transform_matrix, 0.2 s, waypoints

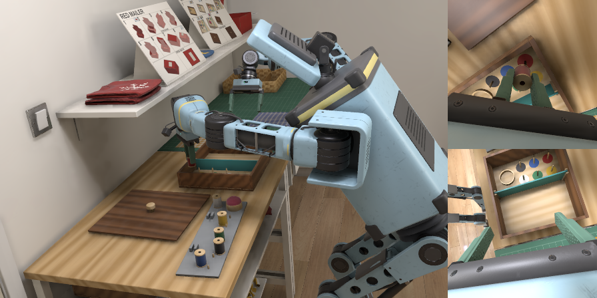R 529 -278 212, -2 56 -83, 100 4 0, 110. L 647 6 107, 0 -1 -100, 76 -65 0, 29. Base. Camera -145 1347 749, 41 -84 -37, -91 -39 -11
right matrix: -0.034 0.999 -0.019 0.529 0.827 0.039 0.560 -0.278 0.561 0.003 -0.828 0.212; gripper: 0.110
left matrix: 0.654 0.757 -0.001 0.647 0.757 -0.654 -0.006 0.006 -0.005 0.003 -1.000 0.107; gripper: 0.029
base: 0.000 0.000 0.000

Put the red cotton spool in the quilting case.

right matrix: -0.034 0.999 -0.019 0.529 0.827 0.039 0.561 -0.278 0.561 0.003 -0.828 0.212
left matrix: 0.650 0.760 0.004 0.653 0.760 -0.650 -0.004 -0.002 0.000 0.006 -1.000 0.099; gripper: 0.023
